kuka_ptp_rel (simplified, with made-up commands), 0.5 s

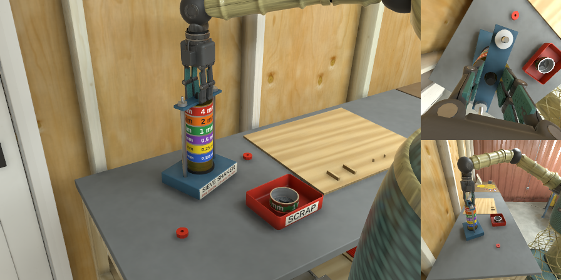R joints 119 16 57 73 -56 -78 -70, 881 -26 286, 0 -1 -100, -91 -42 0, 36. Torso joints 639. Camera -89 432 718, 78 -40 -48, -46 -89 0

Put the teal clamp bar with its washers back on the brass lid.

PTP_REL {A1 -0.05, A2 -0.03, A3 0.05, A4 -0.01, A5 -0.03, A6 -0.01, A7 -0.43}
GRIP(45.8)
